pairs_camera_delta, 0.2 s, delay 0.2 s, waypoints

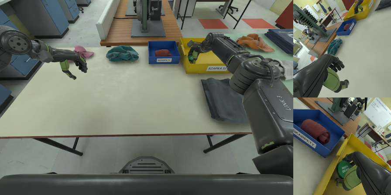R 296 -243 761, -2 58 81, -5 -81 58, 46, tips 15 18 124, 21 79 125, 4 78 125, -13 73 122, -27 75 109. L -313 -112 529, -1 59 81, -53 68 -50, 40, tips 15 -20 124, 21 -74 125, 4 -74 125, -13 -75 122, -27 -77 109. Base. Head 0 54. Camera 516, 0 -59 -81

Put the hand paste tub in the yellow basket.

R: position x=+0 y=+0 z=+0 rotation rx=+0.1 ry=+0.0 rz=-0.5 grip=-15 thumb thumb_x=+2 thumb_y=+18 thumb_z=-3 index index_x=+0 index_y=-12 index_z=-1 middle middle_x=+1 middle_y=-6 middle_z=-1 ring ring_x=+0 ring_y=+1 ring_z=+0 little little_x=+0 little_y=+1 little_z=+0 | L: position x=+0 y=+0 z=+0 rotation rx=+0.0 ry=+0.6 rz=+0.1 grip=+1 thumb thumb_x=+0 thumb_y=+0 thumb_z=+0 middle middle_x=+0 middle_y=+0 middle_z=+0 little little_x=+0 little_y=+0 little_z=+0 | base forward=+0 left=+0 turn_left=+0.0
